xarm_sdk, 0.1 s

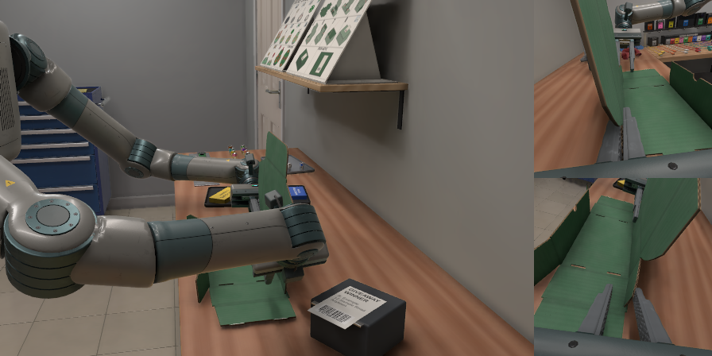R 697 -100 850, -8 75 -65, 98 19 10, 36. L 667 156 849, 17 -94 -30, -98 -19 5, 3. Base. Camera 667 -987 1298, 1 96 -27, 100 -1 -1
right.set_servo_cartesian([697.3, -100.4, 850.5, 171.1, -48.5, 107.9])
right.set_gripper_position(238)
left.set_servo_cartesian([667.5, 156.1, 849.0, 170.7, -72.5, -70.2])
left.set_gripper_position(18)
base.move(0.0, 0.0, 0.0)

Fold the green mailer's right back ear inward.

right.set_servo_cartesian([645.9, -85.0, 845.5, 162.5, -44.5, 113.2])
left.set_servo_cartesian([667.1, 155.6, 847.9, 171.7, -72.8, -71.0])
left.set_gripper_position(5)
